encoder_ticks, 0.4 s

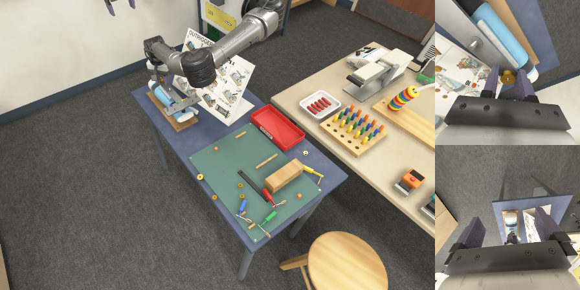R joints 132 74 -122 127 -76 91 -41, 380 -360 340, 0 0 -100, -100 -1 0, 94. L joints 85 11 -104 106 81 -76 135, 403 -43 138, -1 -2 -100, 61 -79 1, 32. Torso joints 360. Base. Camera 817 871 927, -38 -46 -80, -77 64 -1
3547,2894,662,3492,1178,3080,1581,94,3016,2177,862,3259,2971,1188,3579,32,360,0,0,2048

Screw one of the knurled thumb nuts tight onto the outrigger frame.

3549,2893,664,3490,1181,3083,1581,94,3010,2178,873,3259,2969,1176,3891,32,358,0,0,2048
